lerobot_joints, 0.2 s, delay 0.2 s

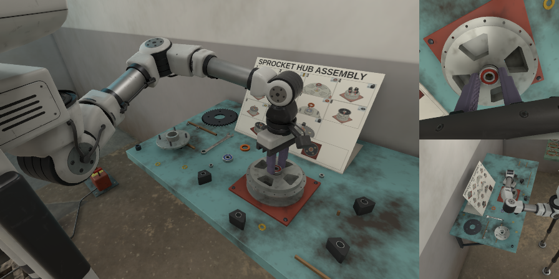R joints -8 105 94 109 77 81 20, 568 -341 81, 0 0 -100, -87 48 0, 30. Torso joints 598. Base. Camera 75 -438 500, 71 44 -55, 47 -88 -9
{"j1.pos": -8.4, "j2.pos": 105.3, "j3.pos": 94.2, "j4.pos": 109.0, "j5.pos": 76.9, "j6.pos": 81.4, "j7.pos": 20.0, "grip.pos": 28, "t1.pos": 598.3, "forward.pos": 0.0, "left.pos": 0.0, "turn_left.pos": 0.0}

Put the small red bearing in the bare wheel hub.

{"j1.pos": -8.2, "j2.pos": 105.4, "j3.pos": 95.5, "j4.pos": 109.1, "j5.pos": 77.2, "j6.pos": 80.3, "j7.pos": 11.8, "grip.pos": 0, "t1.pos": 598.3, "forward.pos": 0.0, "left.pos": 0.0, "turn_left.pos": 0.0}
